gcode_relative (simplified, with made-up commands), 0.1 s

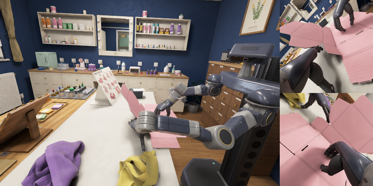R 508 35 818, -1 0 -100, 98 22 -1, 36, tips 15 22 124, 21 72 126, 4 72 126, -12 73 121, -28 75 109. L 655 225 818, 4 -18 -98, -22 96 -19, 96, tips 15 37 106, 22 -129 108, 4 -130 108, -13 -131 105, -31 -124 85. Base. Camera 667 796 1251, 0 -95 -32, -100 -1 5

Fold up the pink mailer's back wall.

T1 G91 G1 X0.0 Y0.0 Z0.0 A0.0 B0.0 C0.0 S36.3
